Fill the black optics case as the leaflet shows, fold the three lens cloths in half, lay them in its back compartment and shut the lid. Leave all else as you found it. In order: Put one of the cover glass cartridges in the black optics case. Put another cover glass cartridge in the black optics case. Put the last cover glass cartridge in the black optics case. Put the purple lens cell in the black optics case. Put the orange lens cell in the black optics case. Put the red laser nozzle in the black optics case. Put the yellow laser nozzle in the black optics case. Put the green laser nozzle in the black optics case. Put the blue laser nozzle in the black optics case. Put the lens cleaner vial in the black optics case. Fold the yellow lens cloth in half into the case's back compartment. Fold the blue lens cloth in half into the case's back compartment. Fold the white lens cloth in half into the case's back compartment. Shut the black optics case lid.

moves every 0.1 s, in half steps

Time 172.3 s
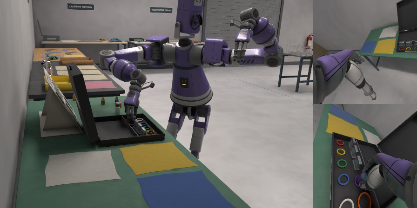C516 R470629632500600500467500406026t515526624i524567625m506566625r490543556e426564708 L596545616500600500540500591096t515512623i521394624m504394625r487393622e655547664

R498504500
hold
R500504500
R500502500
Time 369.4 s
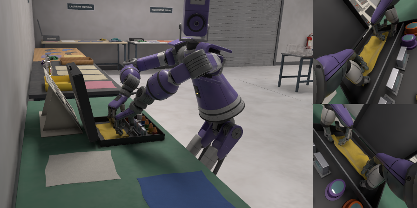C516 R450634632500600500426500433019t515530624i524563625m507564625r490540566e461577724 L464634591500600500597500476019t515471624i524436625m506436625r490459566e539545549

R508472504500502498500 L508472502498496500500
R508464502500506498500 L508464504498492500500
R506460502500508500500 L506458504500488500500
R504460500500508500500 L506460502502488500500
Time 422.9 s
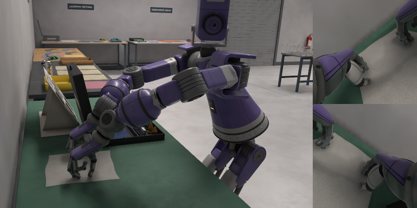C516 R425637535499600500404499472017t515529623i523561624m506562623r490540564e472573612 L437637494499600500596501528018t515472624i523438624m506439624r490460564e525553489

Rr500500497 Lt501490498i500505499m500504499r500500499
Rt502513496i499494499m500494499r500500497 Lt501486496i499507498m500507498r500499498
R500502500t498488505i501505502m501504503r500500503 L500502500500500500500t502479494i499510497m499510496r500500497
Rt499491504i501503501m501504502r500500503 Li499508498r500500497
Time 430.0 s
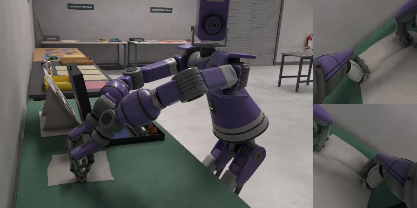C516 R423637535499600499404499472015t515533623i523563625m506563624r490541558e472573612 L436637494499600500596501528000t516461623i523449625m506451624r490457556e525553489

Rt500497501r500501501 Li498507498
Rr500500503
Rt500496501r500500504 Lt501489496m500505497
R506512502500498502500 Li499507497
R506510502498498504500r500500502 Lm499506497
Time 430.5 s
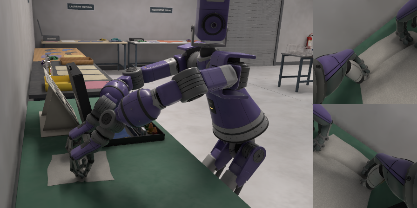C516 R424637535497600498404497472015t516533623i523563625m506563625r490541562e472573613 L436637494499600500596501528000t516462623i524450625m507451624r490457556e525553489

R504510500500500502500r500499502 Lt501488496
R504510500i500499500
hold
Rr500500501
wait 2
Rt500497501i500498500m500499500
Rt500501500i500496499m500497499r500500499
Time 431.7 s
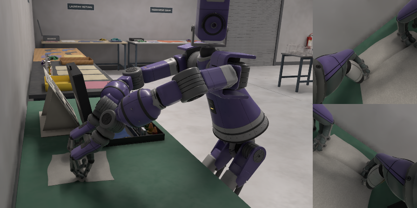C516 R424638535497600498404497472003t515539622i523556624m506557623r490540562e472574613 L436637494499600500596501528000t516461623i524450625m505451624r490457556e525553489

R498506500t501505499i500497500m499498500
Rt501505499m499498500r500501497
Ri500497500m500498500r500501497
Rt501505498i500496499m500497499
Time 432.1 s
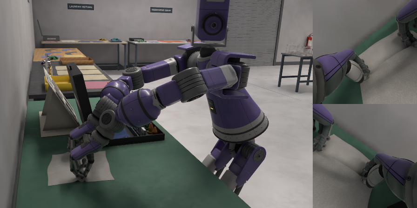C516 R424638535497600498404496472000t516541622i523555624m506555623r490541558e472574613 L436637494499600500596501528000t516461623i524450625m505451624r490457556e525553489

Rt501506498r500501498
Rm500497499
Ri499496499r500501499
hold
Rr500501500
Rm500497500
Rt500506498
Rm500497499
R502504500i500495499 L500500500
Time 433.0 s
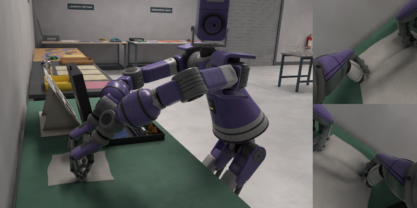C516 R424638535496600498404496472000t516542621i523554624m506553624r490543556e472574613 L436637494499600500596501528000t516461623i524450625m505451624r490457556e525553489

R502502502 L500496500
R502496502t500506499 L500492500
R502490500m499496498 L500488500
R500484500i499496498 L502484500
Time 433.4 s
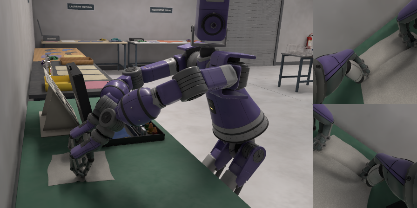C516 R424636535497600499404497472000t516544622i523551624m506553624r490543556e471573614 L436635494499600500596501528000t515461623i524450625m505451624r490457556e526552489

R500480502t500506498i499496499m500495499 L502482500
R502478502 L500480500
R502480500 L500480500
R502482500t501507497i499495498m499496498 L502484500
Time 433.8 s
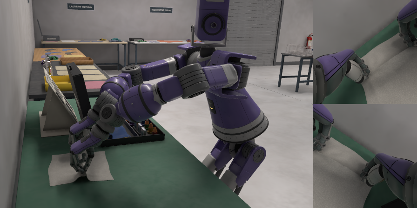C516 R424632535497600499404497472000t516543622i523551625m506552624r490543556e471571615 L437631494499600500596501528000t515461623i524450625m505451624r490457556e527550488

R500484500m499496498 L502486500
R500490500 L500490500
R500494500i498495498m500497499 L500492500
hold
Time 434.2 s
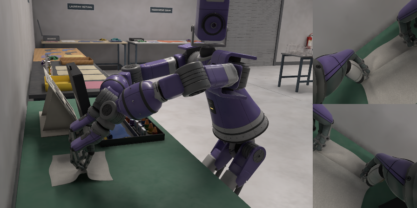C516 R425630535497600499404497472000t515544622i524551625m506550623r490543556e470570615 L437629494499600500596501528000t515461623i524450625m505451624r490457556e527548488

R500498500t500497503i500497501m501499502r500497510
Ri500499501m501500502
Rt500499502
R500500500t499499500 L500500500
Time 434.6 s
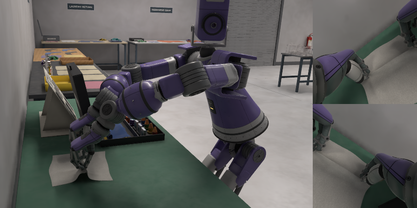C516 R425629535497600499404497472000t516542624i524552626m507550626r490540565e470570615 L437629494499600500596501528000t515461623i524450625m505451624r490457556e527548488

Rt499496500i500502500m500504500
Rt499487501i501512501m501514500
R500502498t499480501i502519500m501520500
Rt500482500i500520499m500520500
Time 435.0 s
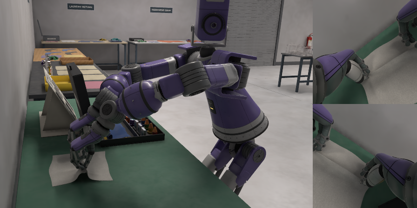C516 R425629535497600499404497472015t515531625i525561627m507562626r490540566e470570615 L437629494499600500596501528000t515461623i524450625m505451624r490457556e527548488

R502502498502500498500m499512500
R502502498
R502502498500500498500
R502502498
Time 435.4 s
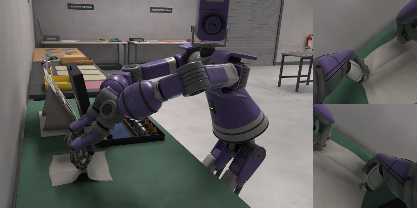C516 R425630535498600499404498472039t515520624i524574625m506574626r490540566e470570614 L437629494499600500596501528000t515461623i524450625m505451624r490457556e527548488

hold
R502502498
hold
hold
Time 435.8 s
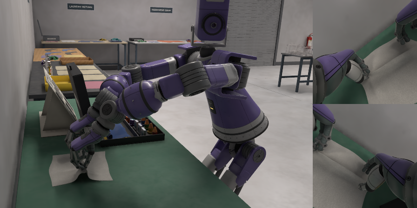C516 R425630534498600499404498472039t515520624i524574625m506574626r490540566e471570614 L437629494499600500596501528000t515461623i524450625m505451624r490457556e527548488

hold
R500504500
R500508500
R500516500502500498500
R500520500
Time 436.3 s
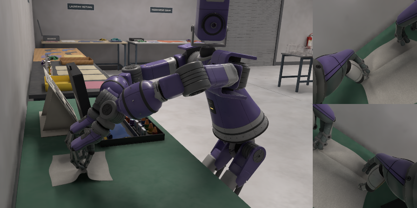C516 R425632534499600500404499472039t515520624i524574625m506574626r490540566e471571613 L437629494499600500596501528000t515461623i524450625m505451624r490457556e527548488

R500522498
R500522500
R500518500
R500512500
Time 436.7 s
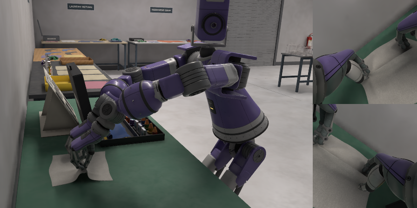C516 R425636534499600500404499472039t515520624i524574625m506574626r490540566e472573612 L437629494499600500596501528000t515461623i524450625m505451624r490457556e527548488

hold
R500502500
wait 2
Rt500505500i500495500m500494500
hold
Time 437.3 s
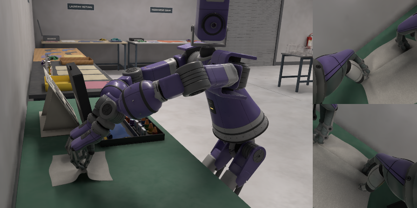C516 R425637534499600500404499472038t515520624i524573625m506573626r490540566e472574612 L437629494499600500596501528000t515461623i524450625m505451624r490457556e527548488

Rt500505500m500494500
Rt500504500i500495500m500494500
Rt500504500m500494500
Rt500504500i500495500m500494500
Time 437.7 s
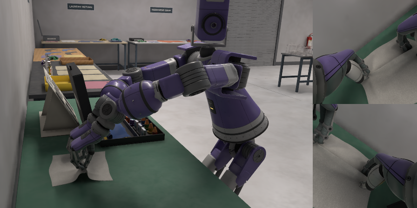C516 R425637534499600500404499472024t515526624i524567625m506565626r490540566e472574612 L437629494499600500596501528000t515461623i524450625m505451624r490457556e527548488

Rt500504500i500495500m500494500
Rt500505500i500495500m500494500
R500502500i500495500m500494500
Rt500505500i500495500m500494499
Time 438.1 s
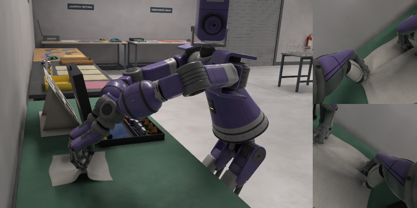C516 R425637534499600500404499472013t515531624i524561625m506557626r490540566e472574612 L437629494499600500596501528000t515461623i524450625m505451624r490457556e527548488

R500504500t500505500i500495500m500494499
Rt500505500i500495500m500494500
Rt500506500i500495500m500495500
R498504500t500507499i500495500m500495500
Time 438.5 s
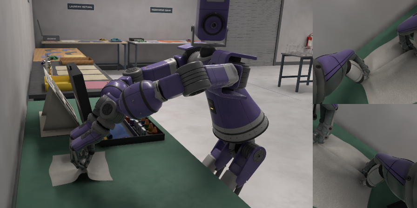C516 R425637534499600500404499472004t515534625i524555626m506551626r490540566e472574612 L437629494499600500596501528000t515461623i524450625m505451624r490457556e527548488

Rt500508499i500494500m500496500
Rt500503499i500494499
R498504500t500506499i499496499m500498499
Rt501512496i498496498m499495497r500500499
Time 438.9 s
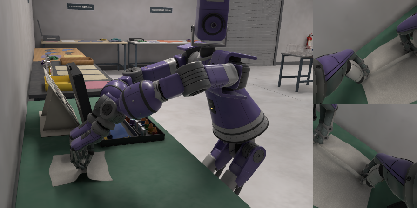C516 R425637534499600500404499472000t515534626i524550625m507549626r490540566e472574612 L437629494499600500596501528000t515461623i524450625m505451624r490457556e527548488

R500502500t501518495i498495498m499492496r500500497
Rt502521493i498494497m498491495
Ri498493497r500500497
Rr500500497
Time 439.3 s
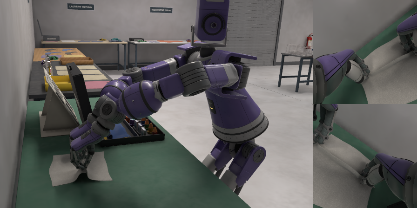C516 R425637534499600500404499472000t514535625i524550625m504549626r490540562e472574612 L437629494499600500596501528000t515461623i524450625m505451624r490457556e527548488

hold
R500504502r500500497
Rr500501497
R498502500
